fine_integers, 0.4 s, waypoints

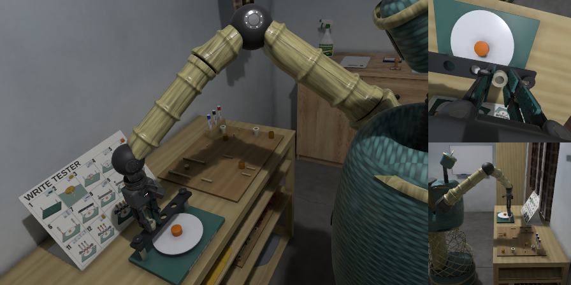R 696 191 134, 0 0 -100, 9 100 0, 27. Base. Camera 105 595 794, 51 -68 -53, -84 -52 -13
69621,19125,13390,-1409,-31361,-54,2727,0,0,0

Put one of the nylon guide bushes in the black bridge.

69621,19125,12390,-1452,-31402,0,0,6,5,6
